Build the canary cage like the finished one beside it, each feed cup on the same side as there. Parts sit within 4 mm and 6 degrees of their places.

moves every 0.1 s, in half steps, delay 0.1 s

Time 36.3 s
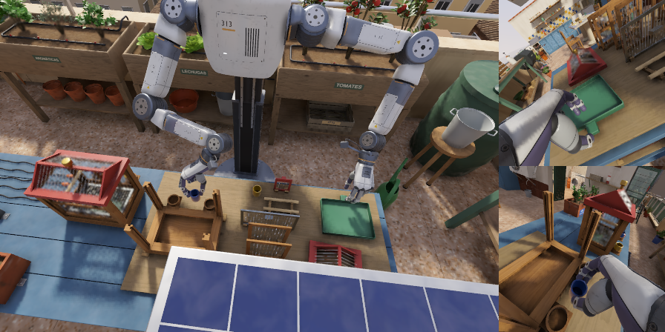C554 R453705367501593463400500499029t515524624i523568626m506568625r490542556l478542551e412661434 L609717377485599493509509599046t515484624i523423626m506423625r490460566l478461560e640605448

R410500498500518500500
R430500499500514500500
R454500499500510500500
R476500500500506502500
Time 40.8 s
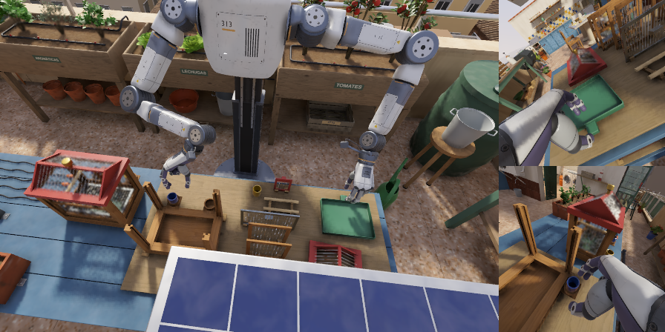C554 R448699373504592461400502495053t515513625i524580626m506581625r490540566l479539559e404659438 L609717377485599493509509599046t515484624i523423626m506423625r490460566l478461560e640605448

R608516524492460498500e532516493
R612518522492458498500e536514491
R610518522494458498500e536514491
R610518522494458496500e538514489
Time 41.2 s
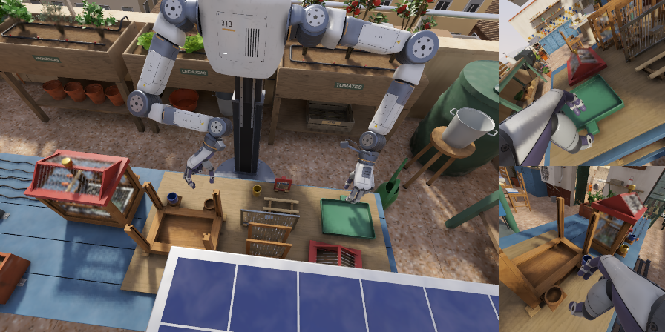C554 R471702377517590459406502466053t515513625i524580626m506581625r490540566l479539559e412663436 L609717377485599493509509599046t515484624i523423626m506423625r490460566l478461560e640605448

R610518522494458496500e538512489
R610518522492458498500e540510487
R610518522492458498500e542508487
R602516520492460496500e540506487
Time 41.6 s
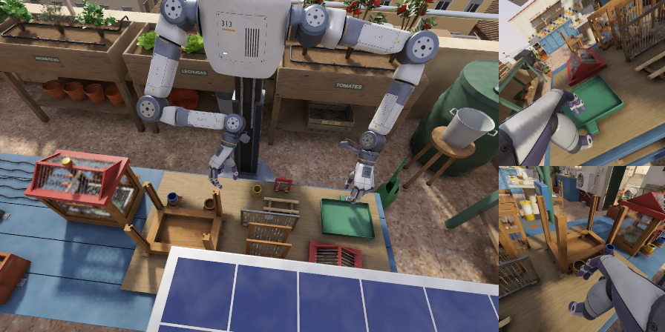C554 R494706382530587461420501441053t515513625i524580626m506581625r490540566l479539559e420665434 L609717377485599493509509599046t515484624i523423626m506423625r490460566l478461560e640605448

R592514518494464496500e536504489
R570512513496474498500e530502491
R548506511498482498500
R526502505498490500500
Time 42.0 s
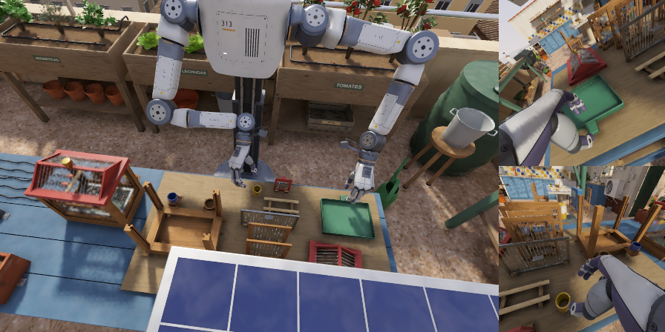C554 R511708386540585466435500424053t515513625i524580626m506581625r490540566l479539559e427665432 L609717377485599493509509599046t515484624i523423626m506423625r490460566l478461560e640605448

R510502502
hold
hold
hold
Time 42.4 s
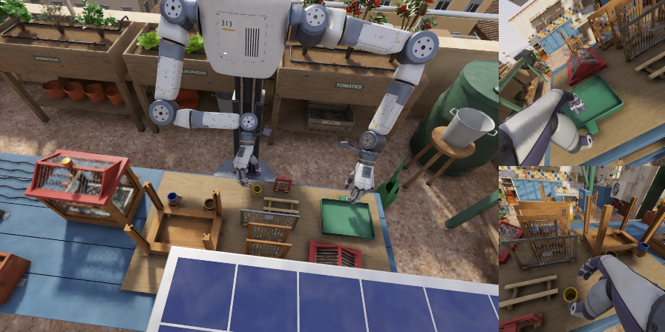C554 R513709386541585467437500422053t515513625i524580626m506581625r490540566l479539559e428666432 L609717377485599493509509599046t515484624i523423626m506423625r490460566l478461560e640605448

hold
R504510498
R506522494
R512538490
R514546488e516506502
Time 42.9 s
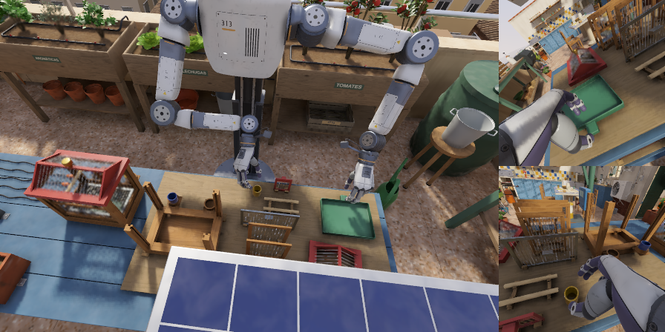C554 R514713385541585467437500422053t515513625i524580626m506581625r490540566l479539559e429667432 L609717377485599493509509599046t515484624i523423626m506423625r490460566l478461560e640605448

R514544488e518506500
R510536490t500505500i500495500m500495500e514504500
R508528494
R506522496t500505500i500495500m500495500 L500500500
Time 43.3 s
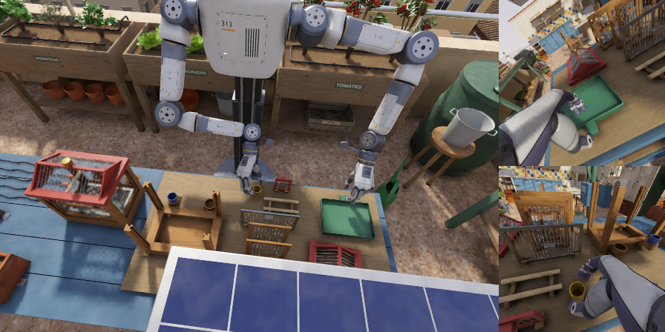C554 R517721383541585467437500422046t515516625i524577626m506577625r490540566l479539559e433668433 L609717377485599493509509599046t515484624i523423626m506423625r490460566l478461560e640605448

R504512498t500505500i500494500m500495500
Ri500494500m500495500
Rt500504500i500494500m500495500
Rt500505500i500494500m500495500
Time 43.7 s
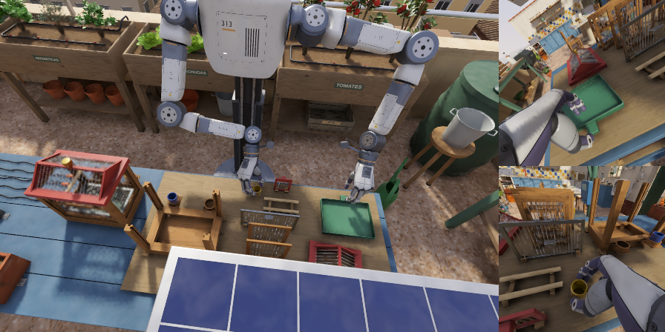C554 R517722383541585467437500422034t515521625i524570626m506571625r490540566l479539559e434668433 L609717377485599493509509599046t515484624i523423626m506423625r490460566l478461560e640605448

Rt500505500i500494500m500495500
Rt499500500i500499500m500498500
Rt500506499i499497499m500498499
Rt501512497i499495498m500497498r500500498l500501498
Rt501516496i499493498m500495498r500500497l501500497
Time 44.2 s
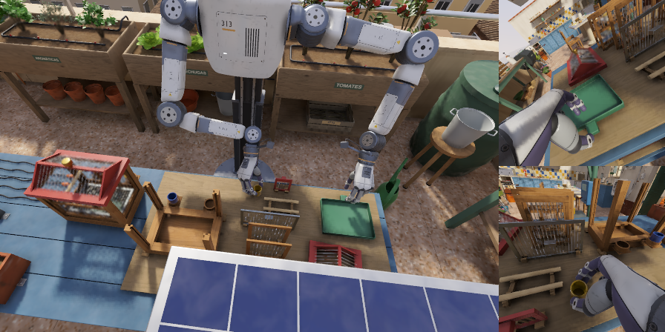C554 R517722383541585467437500422031t515522625i524567626m506568625r490540566l479539559e434668433 L609717377485599493509509599046t515484624i523423626m506423625r490460566l478461560e640605448

Rt501514497l501500497
Ri499491498m500493498r500500497l501500497
R500494500r500500497
R500484500r500500497l500500498
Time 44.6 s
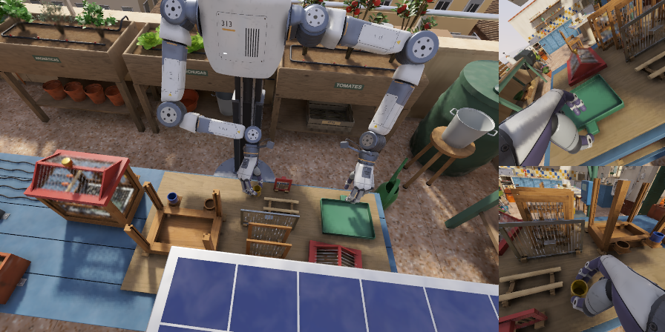C554 R517722383541585467437500422029t515523624i524567626m506568625r491540562l480539555e433668433 L609717377485599493509509599046t515484624i523423626m506423625r490460566l478461560e640605448

R496470498t501514497i499492498r500500497l500500498
R488456494
R468454485500502500500e466482487
R441462475500506500500r499501498l500501499e448478489
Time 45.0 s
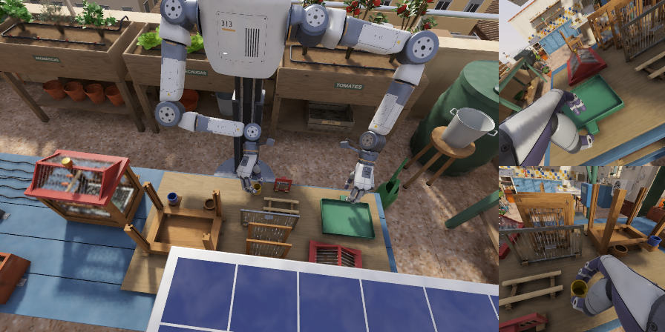C554 R516715382541585467437500422029t515523624i524567626m506568625r491540559l479539553e430666431 L609717377485599493509509599046t515484624i523423626m506423625r490460566l478461560e640605448

R419472466500508500500e432476495
R407476462500510500500e426474500
R401478458500510500500t502514497r500501499l500501499e424470504
R403480458500510500500e428470506
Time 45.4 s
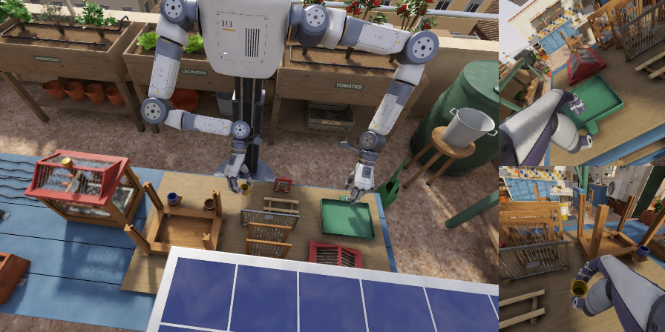C554 R499709375539585464433500426029t515523624i524567626m506568625r490540557l479540552e416661431 L609717377485599493509509599046t515484624i523423626m506423625r490460566l478461560e640605448

R403482460500510500500e430470511
R403482460500510500500r500502499l500501499e434468513
R413490464500508500500e444470513
R429494471500508500500e458476511
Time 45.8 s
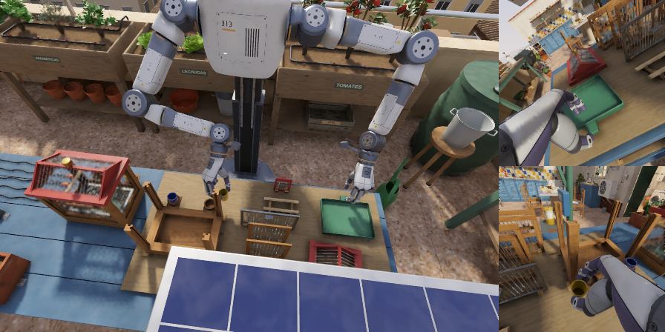C554 R480706367536585462428500431029t516523625i524567626m506568625r490542556l478542551e403654433 L609717377485599493509509599046t515484624i523423626m506423625r490460566l478461560e640605448

R452498481
R478500492
hold
R502500500
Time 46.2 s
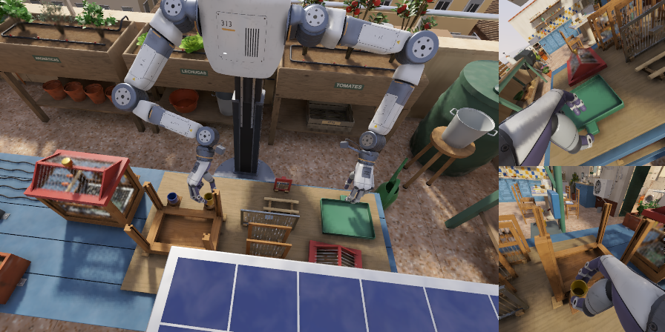C554 R471705363535585461426500433029t516523625i524567626m506568625r490543556l478542550e399653434 L609717377485599493509509599046t515484624i523423626m506423625r490460566l478461560e640605448

hold
R500500500
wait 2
R500506500
R500510500502500502500
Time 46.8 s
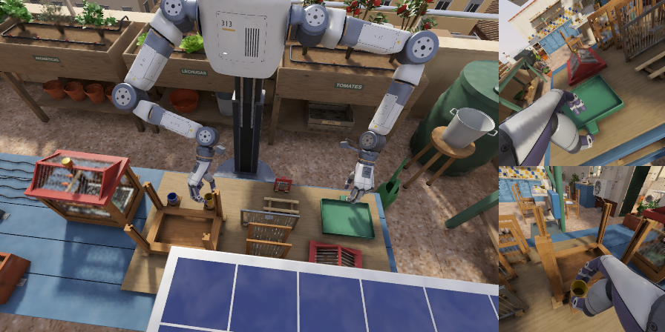C554 R471706363535585461426500433029t516523625i524567626m506568625r490543556l478542550e399653434 L609717377485599493509509599046t515484624i523423626m506423625r490460566l478461560e640605448

R500516500
R500518500502500502500
R500520500502500502500
R500518500
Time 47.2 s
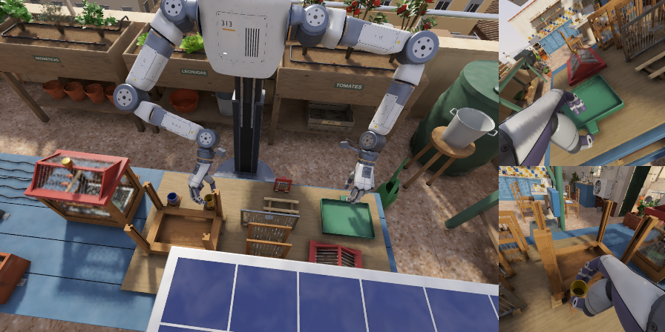C554 R471709363534586462426500433029t516523625i524567626m506568625r490543556l478542550e401654434 L609717377485599493509509599046t515484624i523423626m506423625r490460566l478461560e640605448

R500518500
R498516500
R500510500
hold
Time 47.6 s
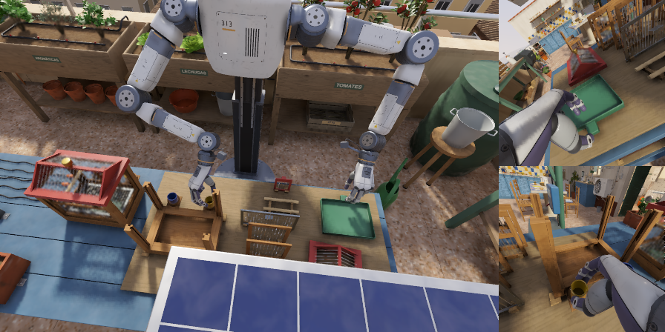C554 R471712363534586462426500433029t516523625i524567626m506568625r490543556l478542550e401655435 L609717377485599493509509599046t515484624i523423626m506423625r490460566l478461560e640605448

hold
hold
hold
L500514500
L500528498
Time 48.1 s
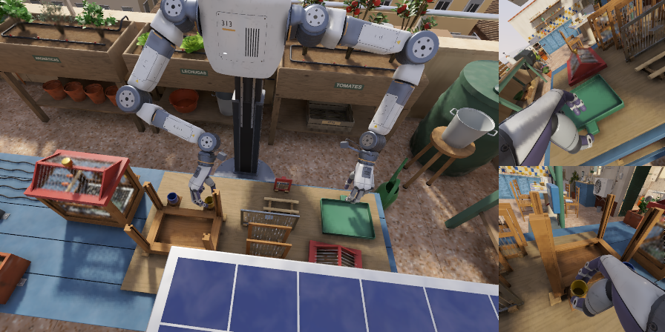C554 R471713363534586462426500433029t516523625i524567626m506568625r490543556l478542550e401655435 L609717377485599493509509599046t515484624i523423626m506423625r490460566l478461560e640606447

L498540498
L500540498500498500500t500495500i500505500m500504500
L500534500
L500524500t500495500i500506500m500504500
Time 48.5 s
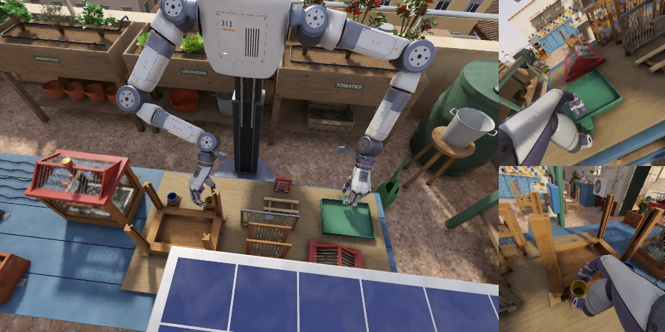C554 R471713363534586462426500433029t516523625i524567626m506568625r490543556l478542550e401655435 L609725377485599493508508599039t515480624i523426626m506426625r490460566l478461560e638611443

L500510500t500496500i500506500m500504500
Lt500496500i500506500m500504500
Li500506500m500504500
Lt500496500i500506500m501504500
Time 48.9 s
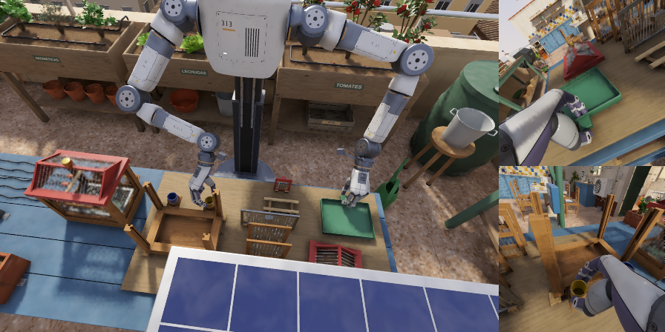C554 R471713363534586462426500433029t516523625i524567626m506568625r490543556l478542550e401655435 L609726377485599493508509599029t515476624i524433626m506431625r490460566l478461560e638611442

Lt500496500i500501499m501504500
Lt500501500i500500499m500504500
Lm500505501
Lt500493498i500505499m500502499r500500499l500500499
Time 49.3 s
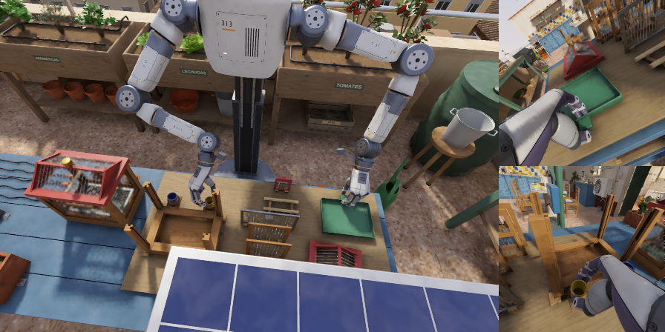C554 R471713363534586462426500433029t516523625i524567626m506568625r490543556l478542550e401655435 L609726377485599493508509599028t515477625i524434625m506435626r490460566l478461560e638611442

Lt501484497i499508499m500503498r500500497l501500497
Lt501480495i499509498m499505497
Lm499507497r500500497l501499497
Rt501507499i499496499m500497499 L500496500i499510497r500500497l501500497
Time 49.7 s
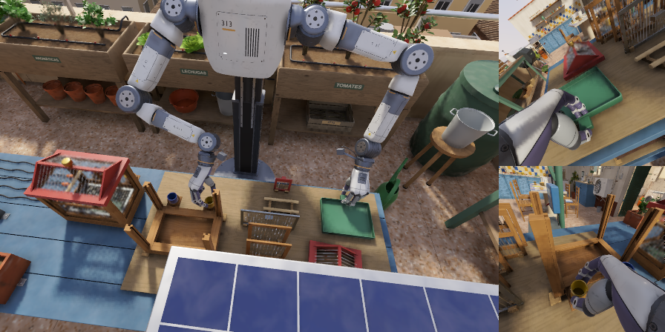C554 R471713363534586462426500433029t516523625i524567626m506568625r490543556l478542550e401655435 L609726377485599493508509599024t515474624i524435625m506434625r490460563l479461557e638611442

Rt500501500i500499500m500499500 L500488500r500500497l500500498
Rt500498500i500502500m500502500 L500470498r500500497l500500498
Rt500496500i500504500m500504500 L500448498
Rt500491500i500512500m500511500r500499502l500499501 L496434496i498510497r500499497l500499498
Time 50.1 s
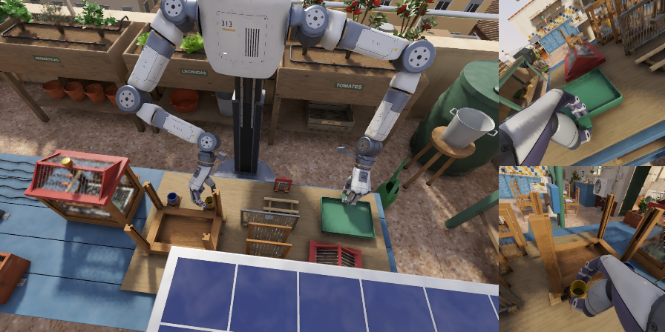C554 R471713363534586462426500433034t515520625i524569626m506570625r490543556l478542550e401655435 L609721377485599493508509599024t515474624i524435625m506434625r490460560l479460554e639608445

Rt500491500i500512500m500511500r500497503l501498505 L488432496
Rt500495500i500508500m500507500r500498506l500499504 L482434492
R498490500i500502500r500499504l501498504 L478436488t503483495r499499498l500499498
R496480504l501499504e490488494 L474436485
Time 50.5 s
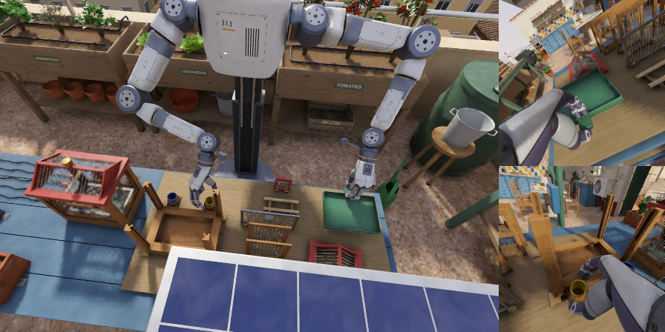C554 R471712363534586462426500433053t515513625i524581626m507580625r490540561l478540555e401655435 L606708375485599493508509599024t515474624i524435625m506434625r490459557l479459552e641601452

R494470506r500500502l501499504 L470436485
R492462508r500500502l500500503 L466430483
R490446508500498500500r500500502 L456416477
R482434506496492502500t500512500i500488500m500489500r500500503 L445410471
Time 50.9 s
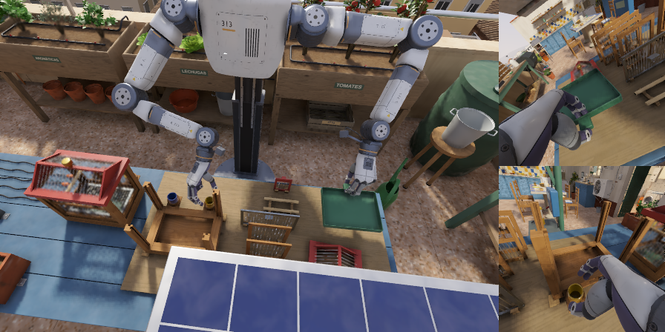C554 R470704365534586462426500433053t515513625i524580626m507580625r490540564l479539559e398652435 L599693372485599492508509599024t515474624i524435625m506434625r490458556l478459551e642597455

R472426501492486506500t500504499i500497499m500498499r500500502e454458505 L435410469
R460422495486478508500t500503500i500496500m500497500e440444513 L427420462
R450418489482470510500t500504500i500496500m500495500e429434525 L419436456500502500500
R442414485478464514500t500504500m500496500e423428538 L409456452
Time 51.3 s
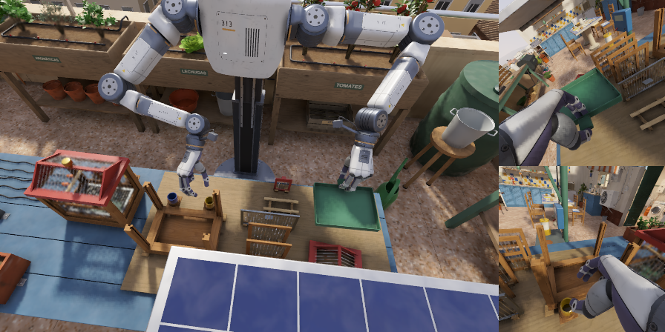C554 R463688364535585460437490423039t515519625i524573626m507574625r490540566l479539559e386642437 L585677364485599493509509599024t515474624i524435625m506434625r490458556l478459551e641599452

R438412481476460513500t500505500m500495500e425420546 L401472450
R438412481476460513500t500505499i499497499 L401488458
R438412481476458513500t500502500i500499500 L403502474t501483496i499511497r500499500
R438410483476458513500 L410518506
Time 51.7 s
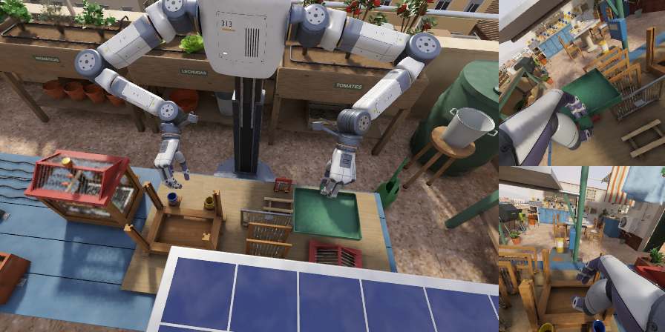C554 R450670360539581456462470412029t516525624i524568625m506569625r490540566l479539559e372626448 L565674356485599493509508599024t515474624i524435625m506434625r490458556l478459551e637608436

R438412483476460513500 L417528544498498500500
R442416483476462513500 L421534570
R450426485478466512500 L422536580498498500500
R462442489484474508500 L422538578500498500500
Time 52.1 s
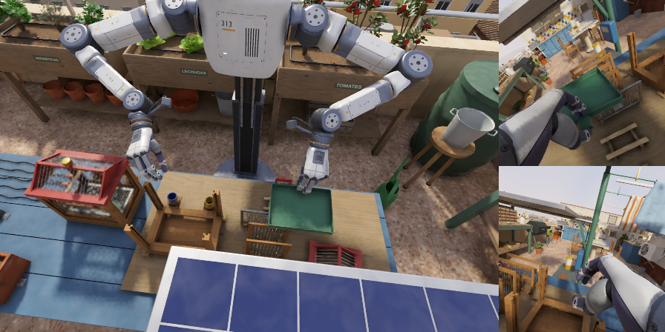C554 R439654356543578454489454412029t515524625i524569626m506569625r490540566l479539559e365613459 L549680367486599492508509599024t515474624i524435626m506434625r490457556l478459551e632617430

R474462491490482506500 L422540578e463558465
R486480494494490502500 L422540578500498500500
L422538578500498500500
L422538580
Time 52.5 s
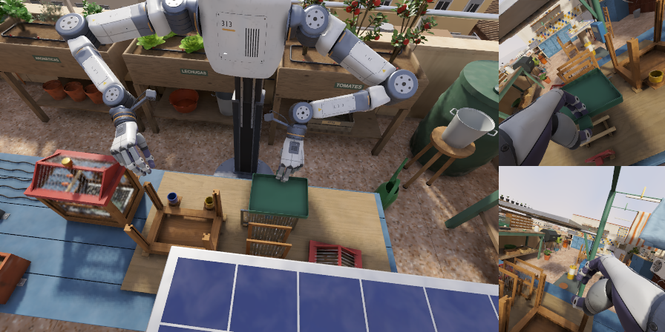C554 R435648355545576454498449414029t515524625i524569626m506569625r490540566l479539559e363610462 L533688383486599492506509599024t515474624i524435626m506434625r490457556l478459551e624631423

L422536580500498500500
L422538576e422586480
L419540570500498500500e412586484
L415540562500498500500e406582490
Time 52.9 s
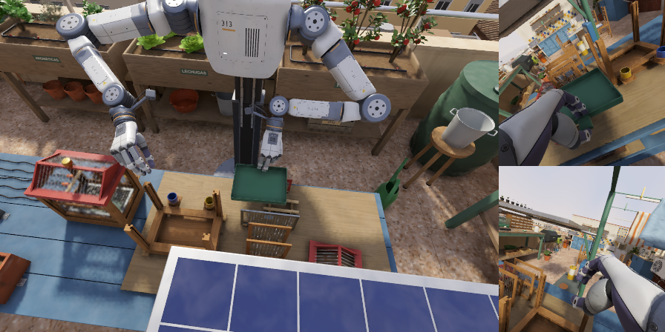C554 R435648355545576454498449414029t515524625i524569626m506569625r490540566l479539559e363610462 L517696398486599492505509599024t515474624i524435626m506434625r490457556l478459551e609648419

L411542556e398580498
L407542546500498500500e394572502
L403544538500498500500e392564506
L399544534500498500500e390556512
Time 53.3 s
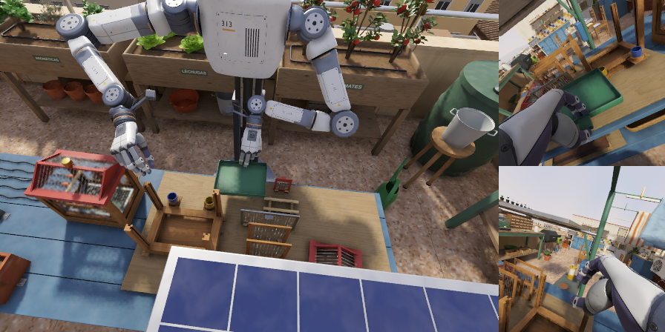C554 R435648355545576454498449414029t515524625i524569626m506569625r490540566l479539559e363610462 L498705408486599492503509600024t515474624i524435626m506434625r490457556l478459551e587663419

L399546532500498500500e392548518
L397546532500498500500e392540522
L399546530e395532526
L397546532500498502500t503483495i498512496e395526530
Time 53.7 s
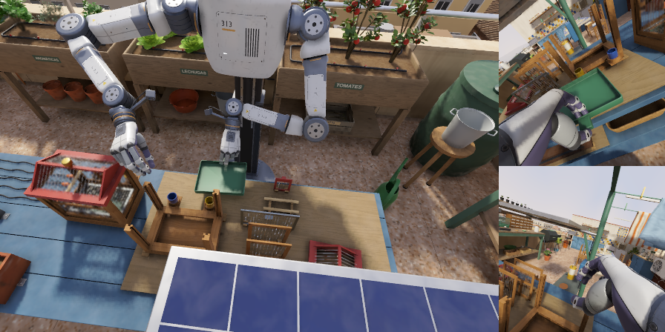C554 R435648355545576454498449414029t515524625i524569626m506569625r490540566l479539559e363610462 L477714414486599492502508600024t515474624i524435626m506434625r490457556l478459551e565672423

L399546532e397520534
L414540520500498500500e413512528
L434534501500498500500e436504519
R500500500 L461522475e464496501
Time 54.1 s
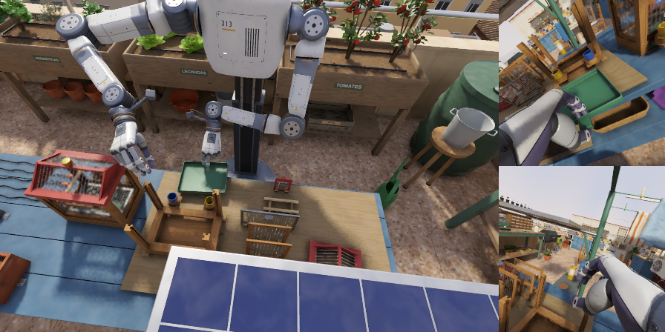C554 R435648355545576454497449414029t515524625i524569626m506569625r490540566l479539559e363610462 L459723418487599492500508600024t515474624i524435625m506435625r490457556l478459551e548675428

L481512456e486492486
L493504446e498490478
L497500448e502490478
L497496458e502490482
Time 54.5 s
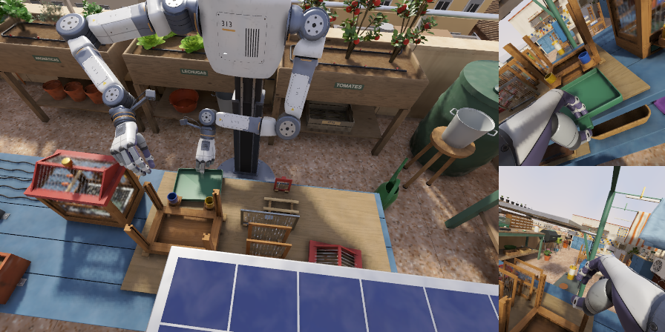C554 R436648355545576454498449414029t515524625i524569626m506569625r490540566l479539559e363610462 L457725408486599492500508600024t515474624i524435625m506435625r490457556l478459551e546673425

L499498472
L498500484
L500500494498500500500
hold
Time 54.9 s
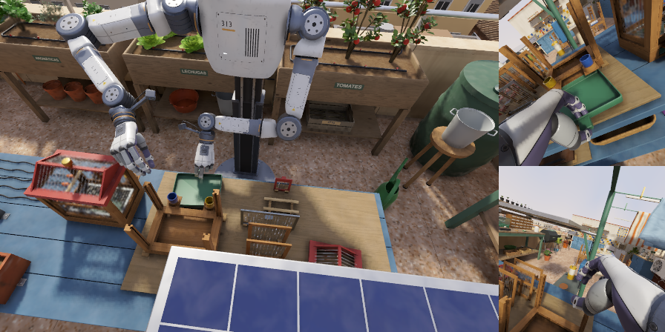C554 R435648355545576454498449414029t515524625i524569626m506569625r490540566l479539559e363610462 L456724404486599492500508600024t515474624i524435625m506435625r490457556l478459551e546672424

L500498502
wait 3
L500498498
L500498494498498502500
L498498492496498504500
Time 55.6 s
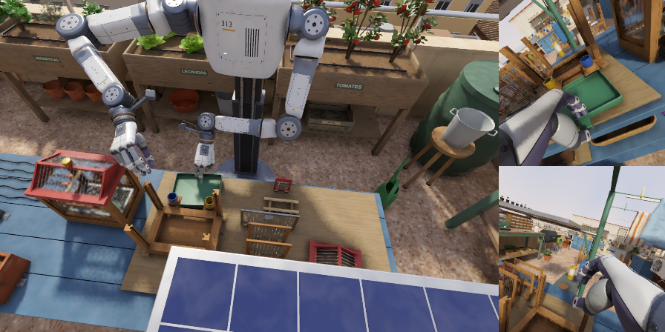C554 R435648355545576454498449414029t515524625i524569626m506569625r490540566l479539559e363610462 L456724404486599491500509600024t515474624i524435625m506435625r490457556l478459551e546672424

L498498490
L498496490498498504500
L498496488
L498498488498500502500
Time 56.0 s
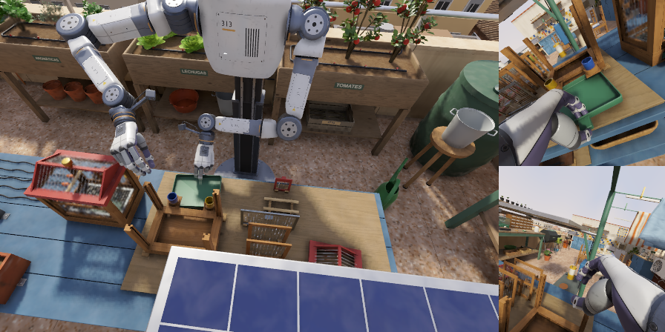C554 R435648355545576454498449414029t515524625i524569626m506569625r490540566l479539559e363610462 L456724402484598490498510599024t515474624i524435625m506435625r490457556l478459551e546672423

L498500488
L498500488
L496500490
L494498490
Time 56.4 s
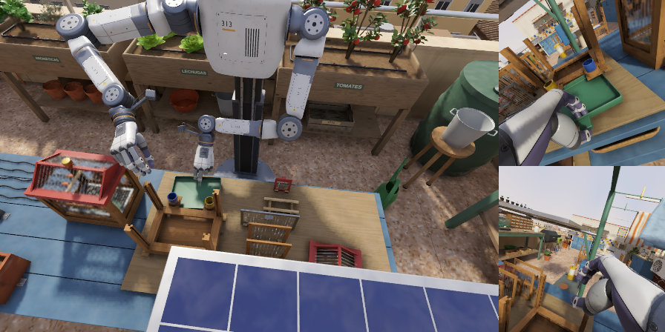C554 R435648355545576454498449414029t515524625i524569626m506569625r490540566l479539559e363610462 L455724400483598489499511599024t515474624i524435625m506435625r490457556l478459551e546671422

L494498490500502500500
L494498490
L496500488498502500500
L498500488498502500500
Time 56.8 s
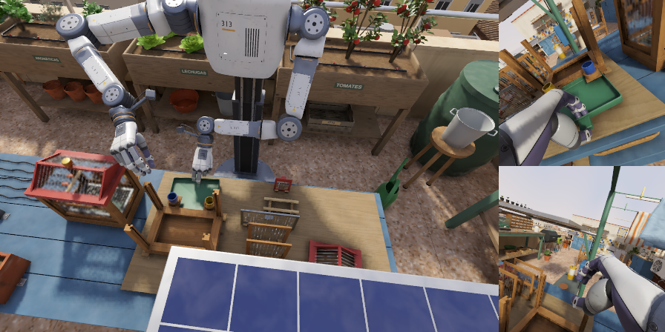C554 R435648355545576454498449414029t515524625i524569626m506569625r490540566l479539559e363610462 L454724398483598489500511599024t515474624i524435625m506435625r490457556l478459551e545671422

L500500488500504500500t502483496m500507498
L502500488
L502500488500502500500e504492486
L502500488498502500500
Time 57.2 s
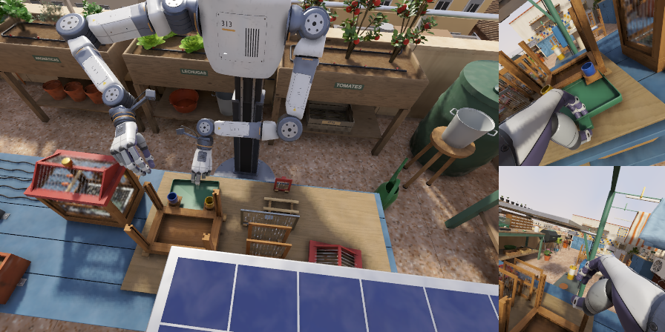C554 R435648355545576454498449414029t515524625i524569626m506569625r490540566l479539559e363610462 L454724395483598490501511599024t515474624i524436625m506435625r490457556l478459551e546670420

L502498488498504500500
L502498490
L502498494500502500500
hold
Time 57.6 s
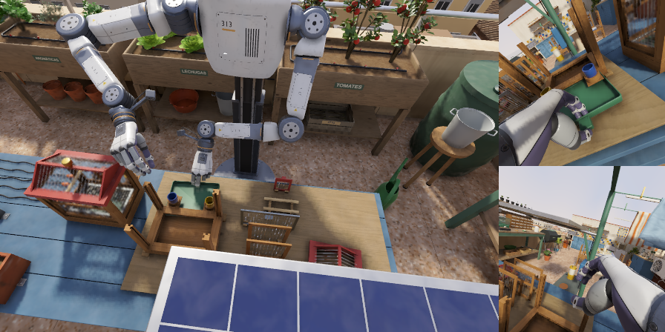C554 R435648355545576454498449414029t515524625i524569626m506569625r490540566l479539559e363610462 L455723393483598489503511599024t516474624i524436625m506435625r490457556l478459551e547669418

hold
hold
L502500492500502500500
L504500484
L509500470500504500500
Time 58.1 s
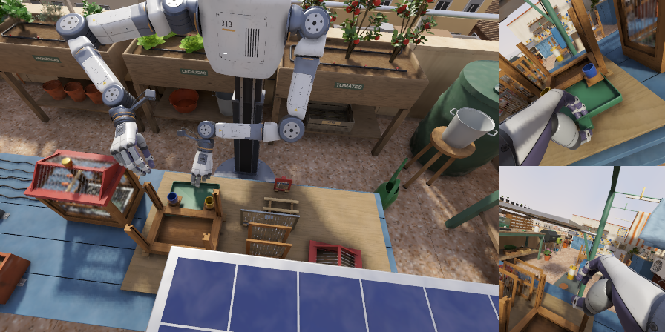C554 R435648355545576454498449414029t515524625i524569626m506569625r490540566l479539559e363610462 L455724392483598490504511599024t515474624i524436625m506435625r490457556l478459551e548669418

L509500460500506500500
L505500450
L499500448t501487497i498509497m500505498
L495502456t500496499i499503499m500502499e494486482
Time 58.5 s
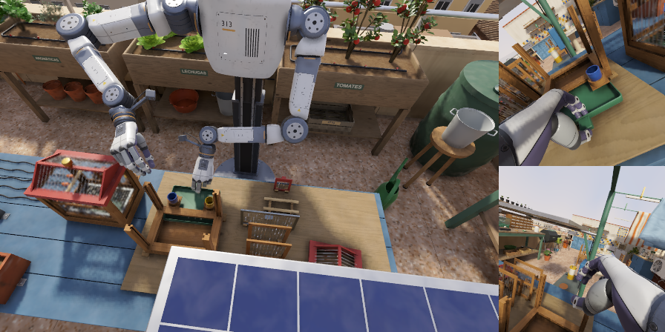C554 R435648355545576454498449414029t515524625i524569626m506569625r490540566l479539559e363610462 L456724384483598491507511599024t515474624i524436625m506435625r490457556l478459551e549667415

L497502466t500501500i500499500m500499500e494486484
L498500478t500503500i501497500m500497500
Lt500505500i500495500m500495500
Lt500511500i500488500m500488500r500500503l500500503
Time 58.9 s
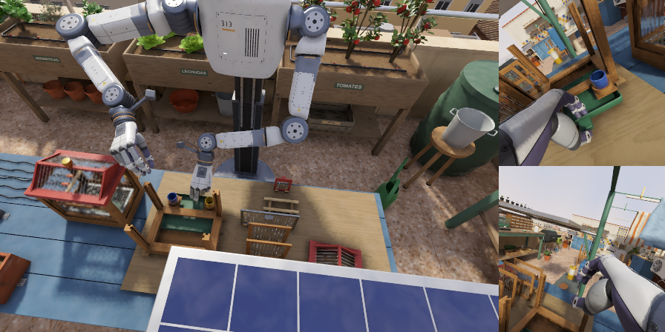C554 R435648355545576454498449414029t515524625i524569626m506569625r490540566l479539559e363610462 L456724377483598491507511599029t515477624i524433625m506433625r490457556l478459551e548665412

L500498502498500500500t500507500i500490500m500490500r500501504l500501503
L500496502490500498500t500503500m500494500r500502507l501502506
L500494502480498496500m500499500
L498492502470498493500r500499503l500500503
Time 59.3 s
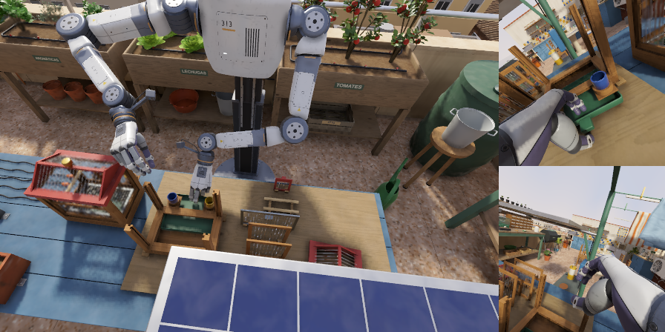C554 R435648355545576454498449414029t515524625i524569626m506569625r490540566l479539559e363610462 L456723377484598486507515599047t515485624i524422625m506422625r490459562l479460556e548665413

L498492502464496493500r500500502l500500502
L500494502462496493500
L500494500462498493500
L498494498462498493500r500501501l501500501e481516530
